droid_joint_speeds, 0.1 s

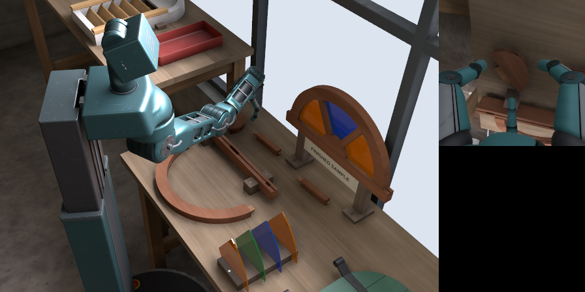R joints -53 58 42 36 -73 134, 383 537 59, -13 5 -99, 16 -98 -7, 101, tips 0 -58 153, 51 29 153, -51 29 153. Torso joints 572. Base. Camera 165 -1033 1329, 7 74 -67, 100 -10 -1

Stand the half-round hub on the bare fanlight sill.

[-0.03, -0.07, -0.12, 0.02, 0.17, -0.09, 0.36, 0.000, 0.062, 0.000, -0.043, -0.023, 0.000, 0.043, -0.023, 0.000, 0.000, 0.000, 0.000, 0.00]
